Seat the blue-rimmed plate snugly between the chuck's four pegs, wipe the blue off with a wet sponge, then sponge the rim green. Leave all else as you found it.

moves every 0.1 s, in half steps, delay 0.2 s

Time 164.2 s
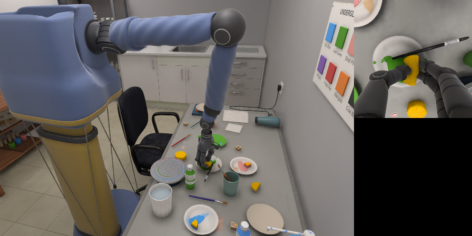C529 R533711498500600500432500427004t500488674i515514677m485515677e539525451

R498478500t500513494
Rt500512495i500488496m500490496
Rt500511495i500489496
hold
Rt500511496i500489496m500491497
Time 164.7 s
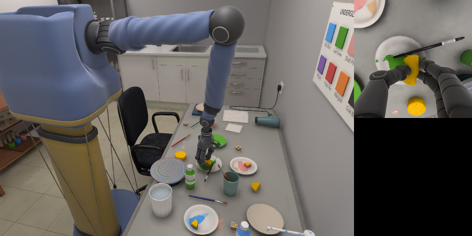C529 R533708498500600500432500427005t500487675i515515678m485515677e538523449

R498496500t500510496
Ri500490496
Rt500510496m500492497
R499482506t500509496i500491497
R501456516500502500500m500493497
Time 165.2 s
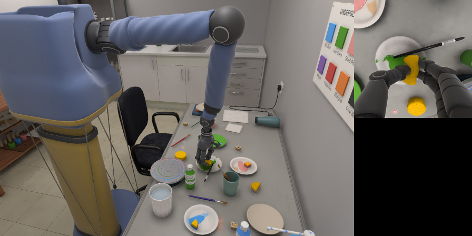C529 R533708498500600500432500427006t500486676i515515678m485516677e538523449

R506444542i500492497m500493498
R509452576500504500500t500509497e502508502
R515462597500504500500
R518466605500504500500
R518466607498504500500t500509496
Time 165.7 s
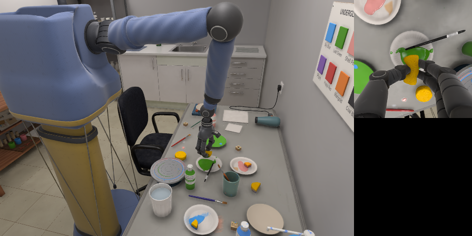C529 R535698510500600500430500429008t500485676i515515678m485516678e536520447

R516466605498504500500i500492497m500493497e529538537
R516464605500504500500t500508497i500493498m500494498
R515464601500504498500
R513466601500504498500
R516466605500506500500
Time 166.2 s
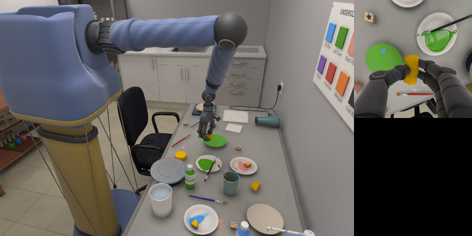C529 R539689538500600500427500431009t500485676i515516678m485516678e543528456

R515468603t500507497
R515468603500504500500m500494498
R515470601500504498500i500493497
R515470601500504498500
R513470603500504500500
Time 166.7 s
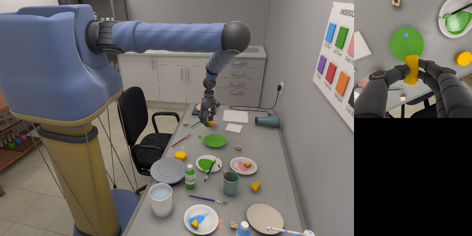C529 R544680567500600500424500435010t500484677i515516679m485517678e551537472

R516468605500506500500t500508497
R516468605t500509497i500492498m500493498
R515470603500504498500i500492497
R515470601500504498500e518524587
R513468603500504498500e516514589
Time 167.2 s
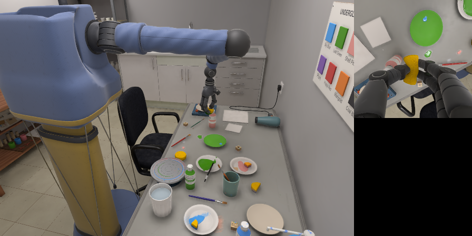C529 R548673595499600500422500438010t500484677i515516679m485517678e558547493

R516468605500504498500t500508497i500493498m500494498
R515474603500506498500t500507497i500494498m500495498
R514486605
R513506603500504500500t500506498
R515528597500506498500
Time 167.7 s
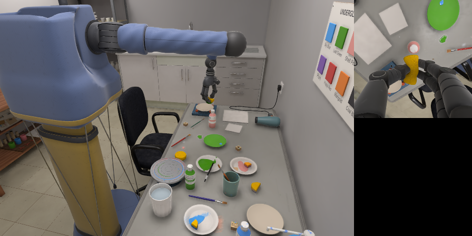C529 R553666624500600500419500441010t500484677i515516679m485517678e561552517

R514550589502506498500t500507497
R511566577502504498500
R510576569502504498500
R508580566502504498500t500508497
R507580560502504498500t500509497i500492497m500493498e479542576
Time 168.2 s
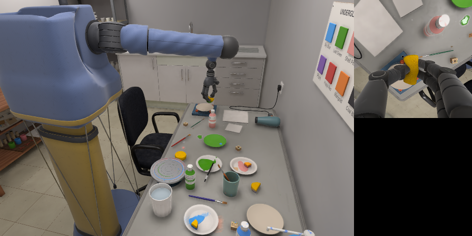C529 R556678649499600499417499445010t500483677i515516679m485517678e559560543

R506572546e481532558
R502560522502502498500
R500538504
R500514496t500508497i500493498m500494498
hold
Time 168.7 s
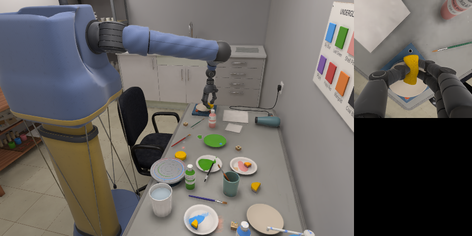C529 R558698661499600499415499447010t500484677i515516679m485517678e554570560

Rt500507498
Ri500494498m500495498
hold
Rt500507498
Rt500506498m500496499
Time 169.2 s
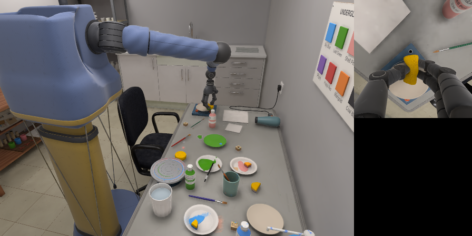C529 R558699661500600500415500447011t500483677i515516679m485517678e554571561

Ri500495498
Rt500505498
Ri500496498
R496496496m500496498
hold
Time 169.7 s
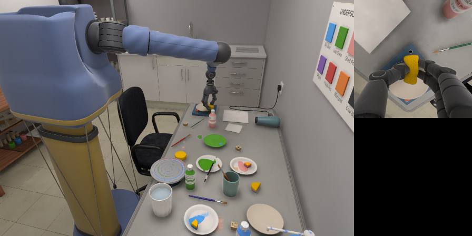C529 R558699661500600500415500447012t500482678i515517679m485518679e554571560

Rt500507497i500494498m500495498
Rt500509497i500492498m500493498
Rt500510496i500491497
R498498498t500511496i500491497m500492497
R500512496t500509496
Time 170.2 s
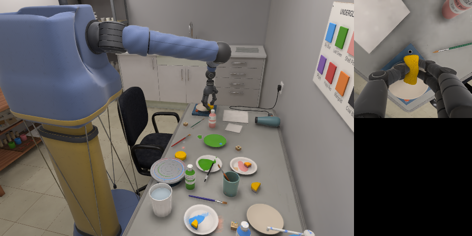C529 R558699660500600500415500447011t500483677i515516679m485518679e554571560

R499522494t500508497m500493498
R500504496i500493497m500494498
R502478500
R517478511i500493498
R532492519
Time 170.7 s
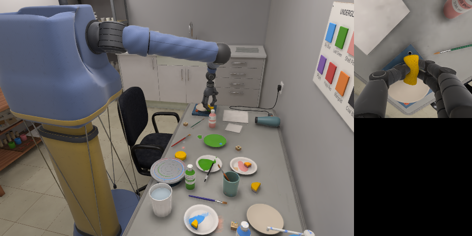C529 R559701660500600500415500447010t500484677i515516679m485517678e554572560

R526510516
R509520507
R498502500
R500478500t500507497
R514476517t500506498
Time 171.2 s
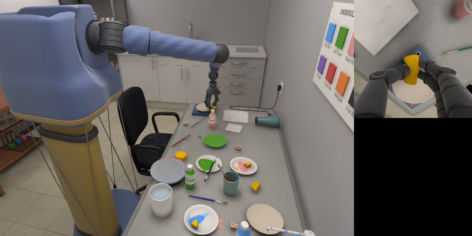C529 R564702663499600500415499447010t500484677i515516679m485517678e553573564

R525492532i500493498
R518512526
R507520509m500495499
R500500498i500494498
R498476500t500506498
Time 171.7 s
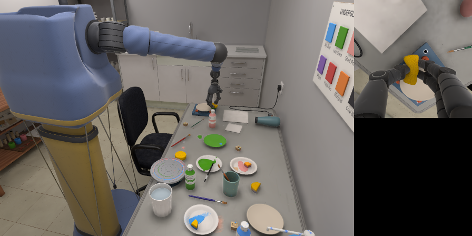C529 R568701668499600499415499447011t500483677i515516679m485517678e551573569

R506476524m500495498
R514492547t500505498i500495498
R510512539m500496498
R501520514t500505498
R500500496t500506498m500495499
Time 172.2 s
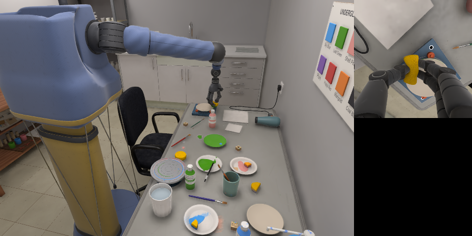C529 R570700675499600500415499447012t500483677i515516679m485518679e549573574

R498476500502500498500t500508497i500493497m500494498
R495476531t500510497i500492497m500493498
R493492557t500509497
R492512547
R495522516i500493498m500494498
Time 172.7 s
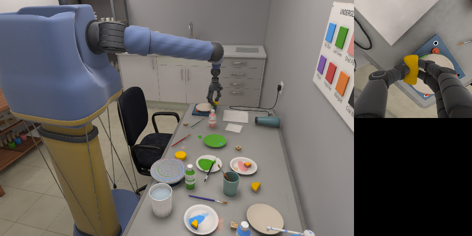C529 R570699680500600501415500447011t500483677i515516679m485518679e548573578

R500502496t500507497i500494498
R496476498m500495498
R480476526t500506498
R464492551e468502565
R470510545t500507498e465512561
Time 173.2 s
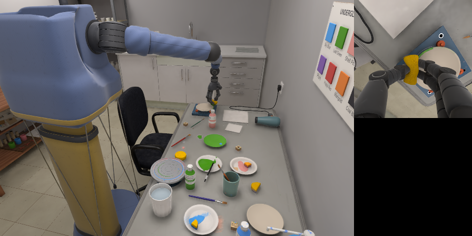C529 R569699684500600500415500448011t500483677i515516679m485517678e545575585

R488518519e477516534
R498502496
R499476494t500507497
R500476496
hold
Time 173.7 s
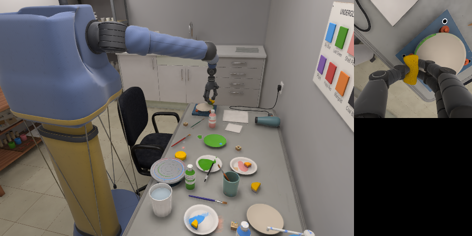C529 R565701691500600500415500447011t500483677i515516679m485517678e540575592

hold
Rt500508497i500493498m500494498
hold
Rt500509497
hold
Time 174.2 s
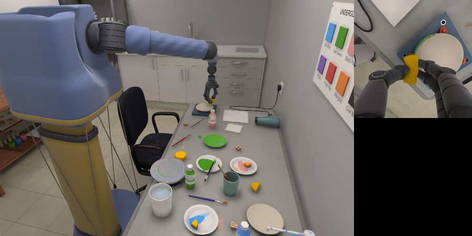C529 R565699692500600500415500447011t500483677i515516679m485517678e541574592

Rt500508497
R483496508
R456496526t500506498i500494498
R451504531m500495499
R471518517
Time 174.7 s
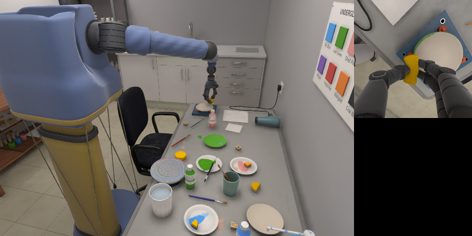C529 R563699693500600500415500447010t500484677i515516679m485517678e541574592

R492512503
R500486498t500506498i500495498m500495498
R484474499t500505498
R456484504m500496498
R450502506t500505498i500495498
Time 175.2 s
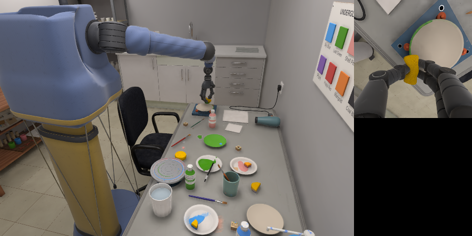C529 R558700696500600500415500448011t500483677i515516679m485518679e538576596

R470518505t500506498i500494498m500495499
Rt500508497i500493497m500494498
R500488498t500509497i500492497m500493498
R486474495
R461482491m500493498
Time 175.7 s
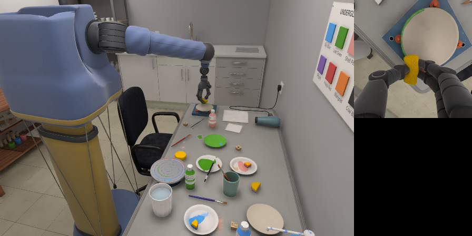C529 R551702697500600500415500447012t500483677i515516679m485518679e538577596

R455500490
R475518494i500493498m500494498
Rt500507497
R498490500i500494498m500495498
R485476493t500506498
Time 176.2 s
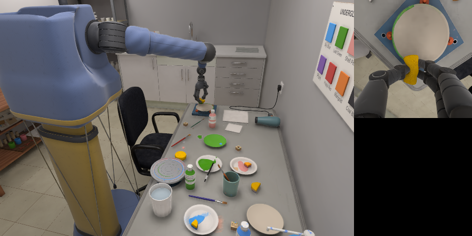C529 R544702696500600500415500447011t500483677i515516679m485517678e539577594

R466482479
R464500477t500507498
R479518486
hold
R498490502
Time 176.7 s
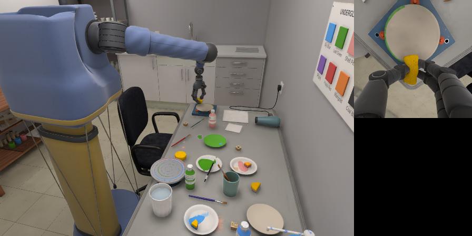C529 R539700693500600500415501447011t500483677i515516679m485517678e541577590

R491476491
R473482470t500506497
R471500464t500506498i500495498
R484516479m500496499
Rt500508497i500494498m500494498
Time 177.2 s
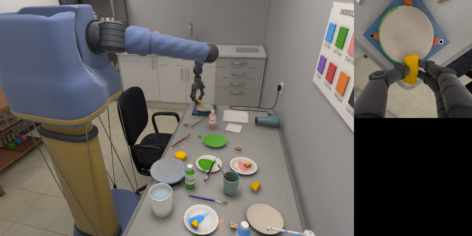C529 R536699689500600500415501447011t500483677i515516679m485517678e543577587

R496490500i500493498
R493478487
R484484457t500508497e517490468
R482500451
R490516473
